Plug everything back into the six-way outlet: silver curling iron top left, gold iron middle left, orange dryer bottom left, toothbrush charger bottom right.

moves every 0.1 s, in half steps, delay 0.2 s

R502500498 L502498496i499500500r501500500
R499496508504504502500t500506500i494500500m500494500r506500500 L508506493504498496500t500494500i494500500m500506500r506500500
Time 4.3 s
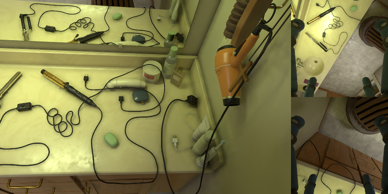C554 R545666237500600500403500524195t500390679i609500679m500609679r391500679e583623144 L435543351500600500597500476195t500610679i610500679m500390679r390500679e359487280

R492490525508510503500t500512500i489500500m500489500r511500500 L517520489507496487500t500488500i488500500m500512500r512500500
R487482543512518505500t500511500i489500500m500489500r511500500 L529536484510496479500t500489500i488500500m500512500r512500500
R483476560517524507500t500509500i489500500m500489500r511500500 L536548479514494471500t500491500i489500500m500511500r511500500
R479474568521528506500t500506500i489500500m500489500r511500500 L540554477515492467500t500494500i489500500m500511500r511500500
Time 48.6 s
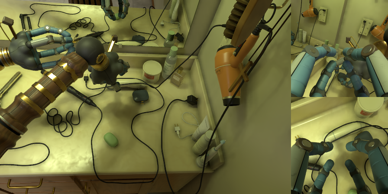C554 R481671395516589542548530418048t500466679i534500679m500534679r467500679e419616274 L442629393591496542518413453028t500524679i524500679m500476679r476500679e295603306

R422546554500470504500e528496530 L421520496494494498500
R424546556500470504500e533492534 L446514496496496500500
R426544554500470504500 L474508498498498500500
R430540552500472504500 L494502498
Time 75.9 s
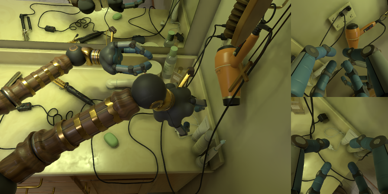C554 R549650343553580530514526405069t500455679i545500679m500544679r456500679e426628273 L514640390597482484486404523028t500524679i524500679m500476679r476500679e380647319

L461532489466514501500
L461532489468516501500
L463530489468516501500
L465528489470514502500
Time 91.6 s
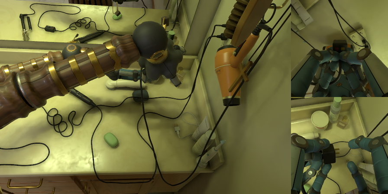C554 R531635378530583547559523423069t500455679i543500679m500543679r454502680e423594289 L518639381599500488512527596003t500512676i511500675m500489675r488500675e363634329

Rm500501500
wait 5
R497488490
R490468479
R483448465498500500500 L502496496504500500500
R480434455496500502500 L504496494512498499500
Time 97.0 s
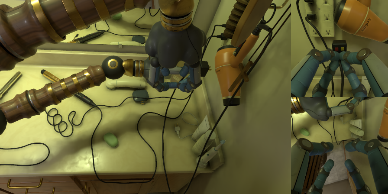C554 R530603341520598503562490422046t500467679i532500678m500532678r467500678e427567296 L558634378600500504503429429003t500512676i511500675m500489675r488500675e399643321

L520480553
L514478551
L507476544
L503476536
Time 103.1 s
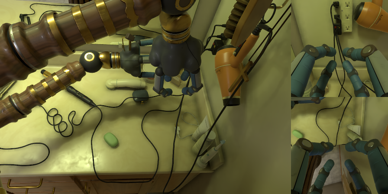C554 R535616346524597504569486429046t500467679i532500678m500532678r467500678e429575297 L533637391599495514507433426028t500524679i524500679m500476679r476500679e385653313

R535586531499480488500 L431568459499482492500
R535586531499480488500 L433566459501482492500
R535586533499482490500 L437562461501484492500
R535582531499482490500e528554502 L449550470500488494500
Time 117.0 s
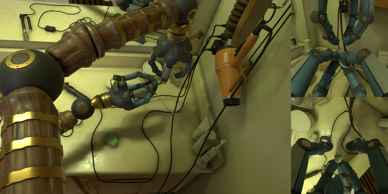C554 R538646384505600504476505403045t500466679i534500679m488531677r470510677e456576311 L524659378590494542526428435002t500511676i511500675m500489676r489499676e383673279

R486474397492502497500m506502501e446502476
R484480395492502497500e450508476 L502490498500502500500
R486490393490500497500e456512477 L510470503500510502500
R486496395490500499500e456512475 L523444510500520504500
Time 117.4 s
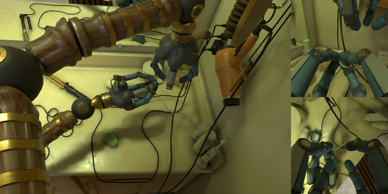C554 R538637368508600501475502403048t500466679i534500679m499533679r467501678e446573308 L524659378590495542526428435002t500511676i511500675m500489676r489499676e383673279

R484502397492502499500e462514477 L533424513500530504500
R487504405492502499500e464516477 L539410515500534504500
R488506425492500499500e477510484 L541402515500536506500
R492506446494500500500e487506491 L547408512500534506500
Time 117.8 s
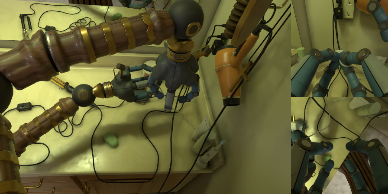C554 R534635345510599496475498403048t500466679i534500679m500534679r467501679e435575301 L529649380595496529518429432002t500511676i511500675m500489676r489499676e382667293

R496504472e498506498 L557432508500524504500
R501500490e506506504 L567456505500512502500
L572474500
L574480500
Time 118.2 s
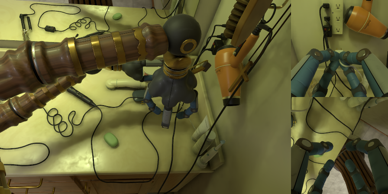C554 R532636334510599493475496403048t500466679i534500679m500534679r467501679e430576298 L539631383600499507504429430002t500511676i511500675m500489676r489499676e388651315

L574484498
L572484498
L568486501
L559488505
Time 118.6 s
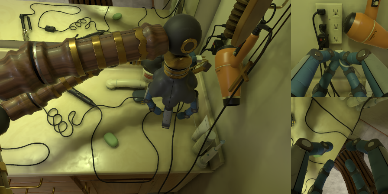C554 R533636333510599492475495403048t500466679i534500679m500534679r467501679e430577298 L555626383600500504503429430002t500511676i511500675m500489676r489499676e400643321

L539494513
L517496517
L505498510
hold
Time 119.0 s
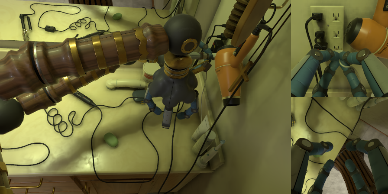C554 R533636333510599492475495403048t500466679i534500679m500534679r467501679e430577298 L568623385600500504503429430002t500511676i511500675m500489676r489499676e412636323

hold
hold
hold
hold
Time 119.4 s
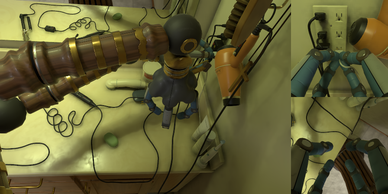C554 R533636333510599492475495403048t500466679i534500679m500534679r467501679e430577298 L569624387600500505503429430002t500511676i511500675m500489676r489499676e413635323

hold
hold
hold
hold
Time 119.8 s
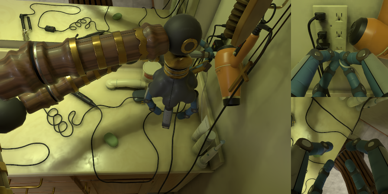C554 R533636333510599492475495403048t500466679i534500679m500534679r467501679e430577298 L569624387600500505503429430002t500511676i511500675m500489676r489499676e413635323

hold
hold
hold
hold
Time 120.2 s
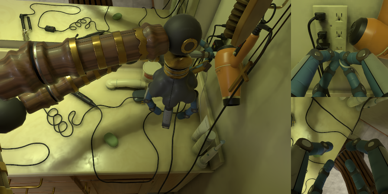C554 R533636333510599492475495403048t500466679i534500679m500534679r467501679e430577298 L569624387600500505503429430002t500511676i511500675m500489676r489499676e413635323

hold
hold
hold
hold
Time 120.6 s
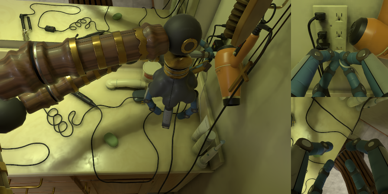C554 R533636333510599492475495403048t500466679i534500679m500534679r467501679e430577298 L569624387600500505503429430002t500511676i511500675m500489676r489499676e413635323

hold
L500498500
L506500502496504500500
L512500501492506499500
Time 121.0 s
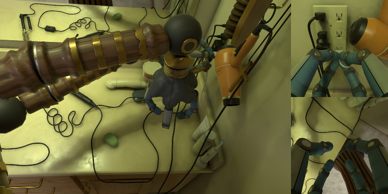C554 R533636333510599492475495403048t500466679i534500679m500534679r467501679e430577298 L569624387600500505503429430002t500511676i511500675m500489676r489499676e413635323

L518500501494504500500
L520500498496502500500
L516498499
L516496499
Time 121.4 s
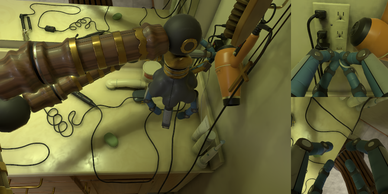C554 R533636333510599492475495403048t500466679i534500679m500534679r467501679e430577298 L572624387600500502501426433002t500511676i511500675m500489676r489499676e417633323

L522496500
L528496500
L532496499
L538496499
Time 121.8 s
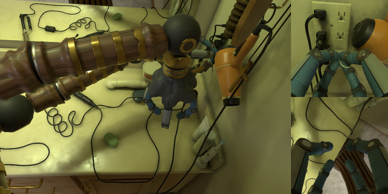C554 R532636333510599492475495403048t500466679i534500679m500534679r467501679e430577298 L574624388600499503501425433002t500512677i511500675m500490675r489500676e420631323

L538498499502502502500
L534498501
L520498500
L506498500
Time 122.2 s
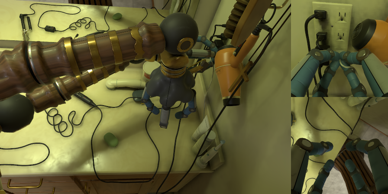C554 R531636333510599492475495403048t500466679i534500679m500534679r467501679e430577298 L575624388600499503501425434002t500512677i510500675m499490675r489500676e422630323

L500498498
L498498496
L500498496
hold
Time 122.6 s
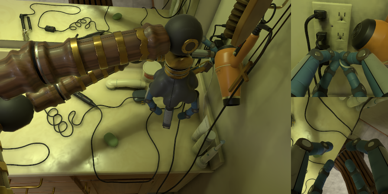C554 R533637333510599492475495403048t500466679i534500679m500534679r467501679e431577298 L574624388600499503502425433002t500512677i511500675m500490675r489500676e420631323

hold
hold
hold
hold
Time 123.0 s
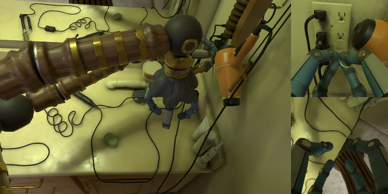C554 R533636333510599492475495403048t500466679i534500679m500534679r467501679e430577298 L574624388600499503502425433002t500512677i511500675m500490675r489500676e420631323

L510498499
L520498500
L532498501
L540498501
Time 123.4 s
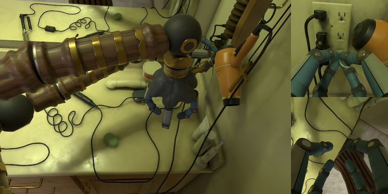C554 R532636333510599492475495403048t500466679i534500679m500534679r467501679e430577298 L574624388600499503502425433002t500512677i511500675m499490675r489500676e420631323

L538498503
L534498503
L520498502
L506498502
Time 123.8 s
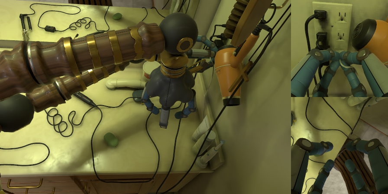C554 R531636333510599492475495403048t500466679i534500679m500534679r467501679e430577298 L575624388600499503501425434002t500512677i510501675m499490675r489500676e423629323

L500498500
L496498498
hold
hold
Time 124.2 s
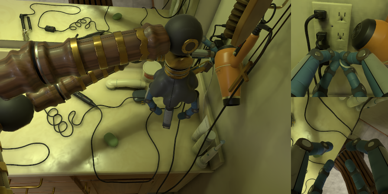C554 R533637333510599492474495403048t500466679i534500679m500534679r467501679e431577298 L574624388600499503502425433002t500512677i511500675m499490675r489500676e420631323

L502498498
hold
L500498498
L500498498t500486491i481500487m500519487r521500486
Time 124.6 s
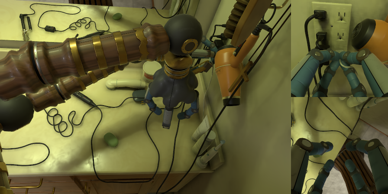C554 R533636333510599492475495403048t500466679i534500679m500534679r467501679e430577298 L574624388600500503502426433002t500512677i511500675m500490675r489500676e420631324

L500498498500500500500t500499498i497500497m500503497r504500496
Lt500508502i508500503m500491503r492500502
L500498500502502500500t500509502i510500503m501489503r490500502
Lt500509502i511499504m501488504r490500503
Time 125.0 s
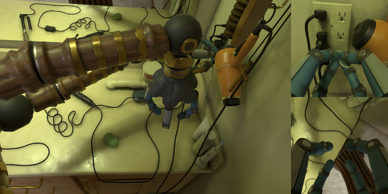C554 R533636333510599492475495403048t500466679i534500679m500534679r467501679e430577298 L574624388600499504502425434005t500513677i512500676m500489676r488500676e419631323

L496500500t500504501i512499505m501489504r492500503
L480502500t500501500i513499505m500489504r494500502
L458504501t500499500i513500505m499489504
L438504503i513499504r498501501
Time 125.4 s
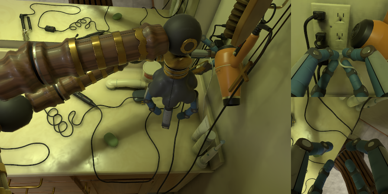C554 R533636333510599492475495403048t500466679i534500679m500534679r467501679e430577298 L574624387600499503502426433020t500522679i515500677m501483677r478500679e419631323

L426502504t500502500i513499503m500490502r497501500
L422504498t500508500i509500500m501486501r493500499
L420502498t500508500i503500498m500494499r495500499
L416506503i499501498m500500498
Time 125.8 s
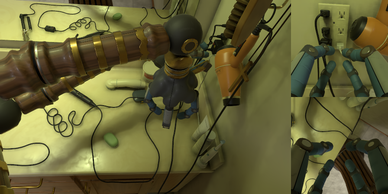C554 R533637334510599492475495403048t500466679i534500679m500534679r467501679e430577298 L561625388600499503502426433031t500523679i530499681m500471681r474500680e409637324

L412508507
L412508509m500503499
L416508509m500502500
L432506507i499500500
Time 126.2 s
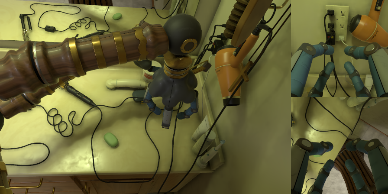C554 R533636333510599492475495403048t500466679i534500679m500534679r467501679e430577298 L542626389600499503502426433041t500529679i531500679m500469679r470500679e394644321

L452502504m500501500
L476502500
hold
hold
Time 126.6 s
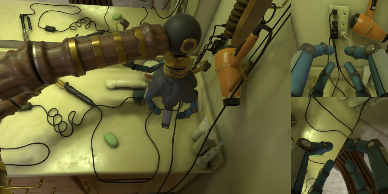C554 R532636333510599492475495403048t500466679i534500679m500534679r467501679e430577298 L529627391600499503502426433040t500530679i530500679m500470679r470500679e385648318

hold
L500498496
hold
hold
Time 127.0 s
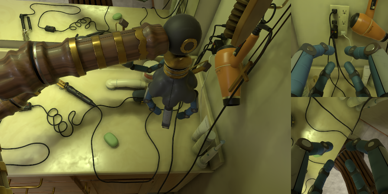C554 R533636333510599492475495403048t500466679i534500679m500534679r467501679e430577298 L529628391600499503501426433040t500530679i530500679m500470679r470500679e384649318

hold
hold
hold
hold
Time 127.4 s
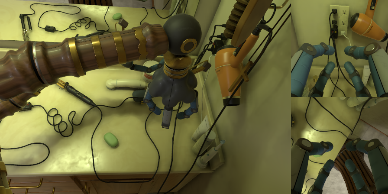C554 R533636333510599492475495403048t500466679i534500679m500534679r467501679e430577298 L529627391600499503501426433040t500530679i530500679m500470679r470500679e384649318

hold
hold
hold
hold
